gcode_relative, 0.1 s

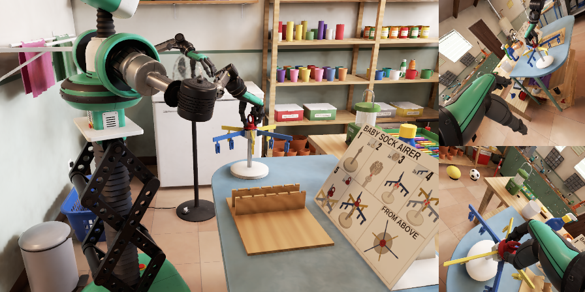R 443 -259 203, 2 2 -100, 99 -13 2, 19, tips 16 27 124, 25 59 126, 6 63 123, -11 43 56, -22 42 51. L 494 223 306, 8 -25 -97, -33 91 -26, 96, tips 15 12 123, 21 -106 124, 4 -106 125, -13 -107 122, -28 -104 102. Base. Camera -305 -1292 585, 48 81 -35, 86 -51 -1

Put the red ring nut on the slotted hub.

T1 G91 G1 X0.1 Y0.4 Z0.4 A0.0 B0.0 C0.0 S4.4
T1 M100 (thumb) -0.7 -2.1 1.2
T1 M100 (index) 0.2 2.3 0.9
